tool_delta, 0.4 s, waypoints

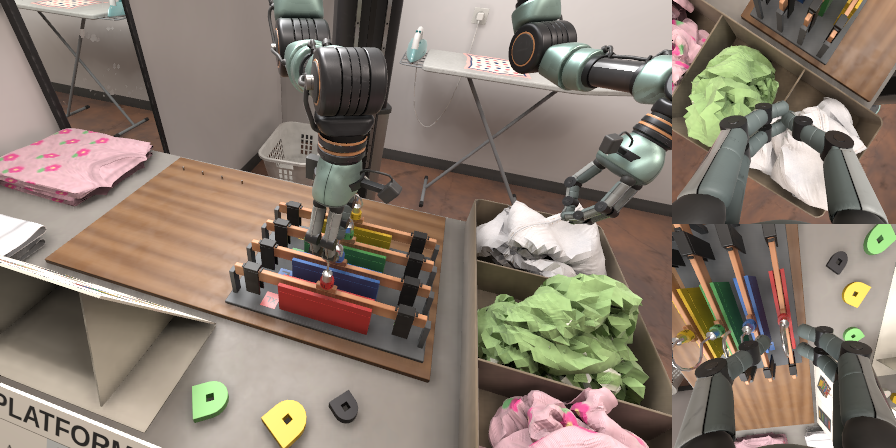R 19 362 390, -1 100 0, -40 -1 -92, 29, tips 0 -24 145, 12 23 147, -12 22 147. L 430 350 474, -41 91 -10, -23 1 97, 0, tips 0 6 144, 12 -3 146, -12 -3 146. Base. Camera 1397, 4 64 76, 100 -6 0

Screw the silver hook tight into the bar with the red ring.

R500500458500500500516t500492500i500508500m500508500 L500500500t500500500i500501500m500501500 B500500500
